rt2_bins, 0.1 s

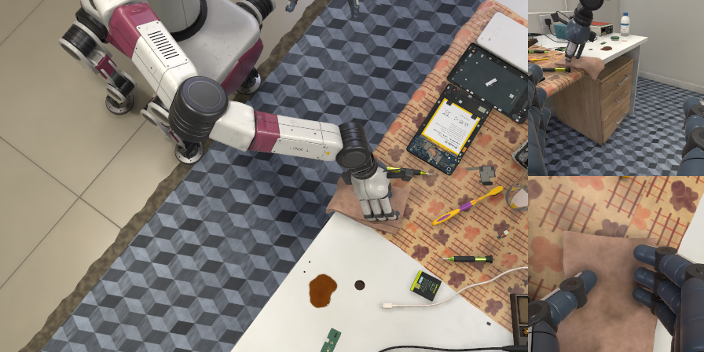R 833 -190 27, 48 5 -87, 45 -87 20, 35, tips 0 -27 145, 23 25 147, 0 25 147, -23 23 146. L 461 80 131, 52 -85 -7, -85 -52 -6, 126, tips 0 76 145, 23 -74 147, 0 -74 147, -23 -74 147. Camera 937 -771 1689, -20 27 -94, 80 60 -1

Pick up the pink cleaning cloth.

0 130 115 129 128 129 119 177 128 128 128 128 128 128 128 128 128 128 128 128 128 128 128 128 128 128 0 128 128 128 128 128 128 128 128 128 128 128 128
